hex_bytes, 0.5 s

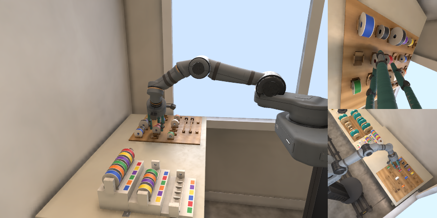R -54 509 1195, -2 86 51, -73 -36 58, 56. Base. Camera 556, -1 32 95, 100 3 0

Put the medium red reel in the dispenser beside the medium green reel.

88B7944B37FB7F58099B4800800800
